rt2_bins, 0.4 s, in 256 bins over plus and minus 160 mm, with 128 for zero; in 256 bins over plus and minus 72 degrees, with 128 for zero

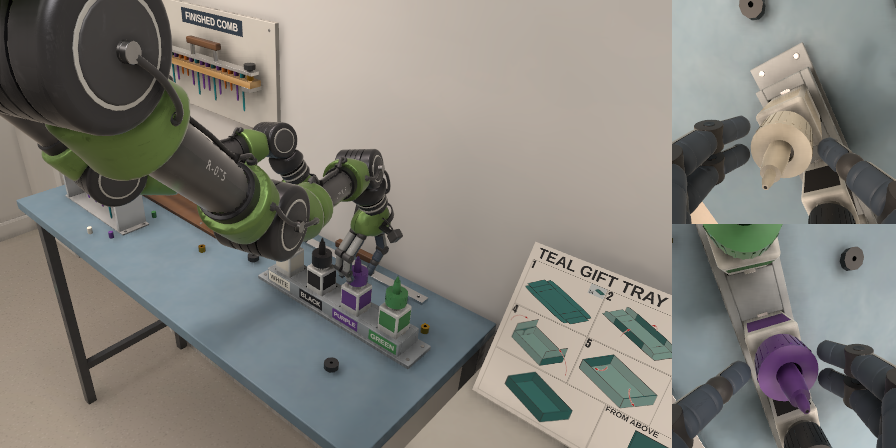R 670 -48 132, -24 4 -97, -96 14 24, 49, tips 0 -34 146, 12 32 146, -12 33 147. L 669 152 132, -14 9 -99, 84 -52 -17, 50, tips 0 34 145, 12 -33 147, -12 -33 147. Base. Camera -93 -639 804, 65 56 -50, 66 -75 3

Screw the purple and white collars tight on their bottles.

0 128 128 128 128 128 127 176 128 132 128 128 124 128 128 124 128 128 128 128 129 128 127 174 128 125 129 128 133 128 128 132 128 128 128 128
